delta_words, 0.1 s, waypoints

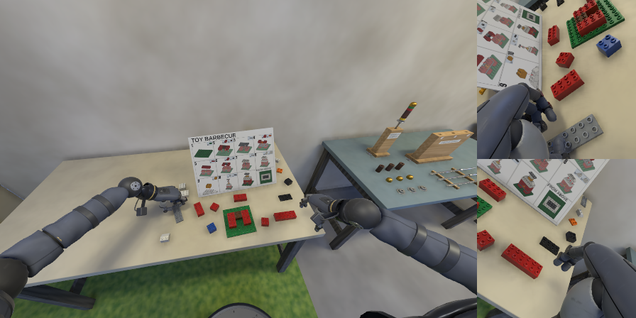R 270 557 306, -1 100 0, -19 0 98, 82, tips 15 -2 124, 24 95 125, 6 95 125, -10 40 66, -22 39 59. L -279 638 389, 0 100 0, -88 0 -48, 13, tips 17 -27 106, 17 -65 108, 6 -43 74, -10 -40 66, -21 -39 59. Base. Head -8 41. Camera 679, 0 66 75, 100 0 0

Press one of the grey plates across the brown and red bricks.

R up 1 away 1 open 1i500500500m500500500r500499499l500500500 L left 4 down 6 cw 1 close 1t500500500i500499500m500500500r500500500l500500499
